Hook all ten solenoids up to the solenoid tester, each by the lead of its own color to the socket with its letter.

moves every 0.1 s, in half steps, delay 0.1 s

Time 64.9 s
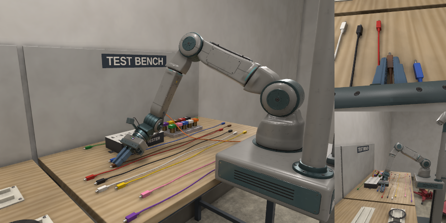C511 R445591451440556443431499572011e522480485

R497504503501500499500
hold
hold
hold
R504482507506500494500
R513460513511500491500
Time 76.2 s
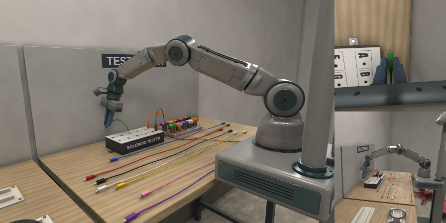C511 R424567511475597502425480563011e508483463

R558464527532482481500
R559464525531484480500
R558464527531484480500
R558466527531482480500
R558466527531482480500
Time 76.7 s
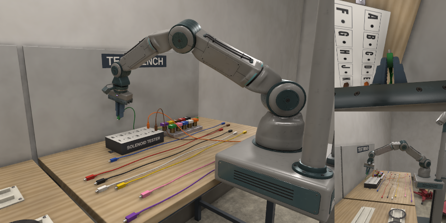C511 R439558518489596526413478545011e512472452

R561470527530482482500
R561472527530484482500
R562478528532484481500
R560490528532482481500
R548518522531482480500
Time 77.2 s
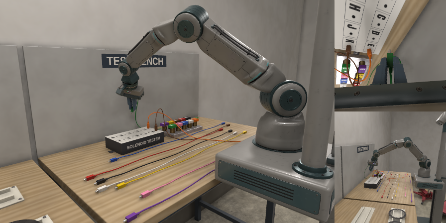C511 R454550525498587550405483525011e515464441

R533544515531484480500
R513566507531484480500
R501570501530482482500
R500562500525486486500
R501550499518490490500
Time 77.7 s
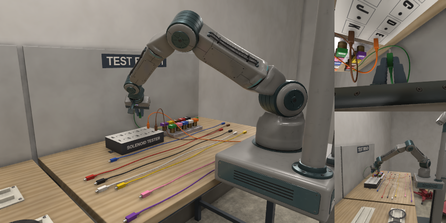C511 R461561528502570571400496507011e508475428

R500528500510494496500
hold
R501500501500500500500
hold
hold
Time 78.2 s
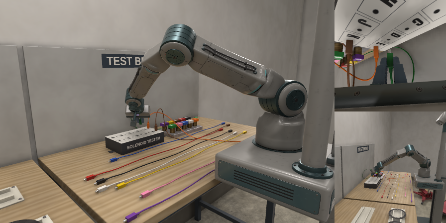C511 R461567528501564577400500501011e503483422

R501514501
R501526501
R501528501
R500520500
R500518500
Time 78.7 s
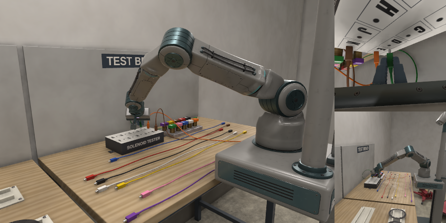C511 R461571528501564577400500502011e502486422

R500520500
R500522500
R500524500
R500528500
R500526500
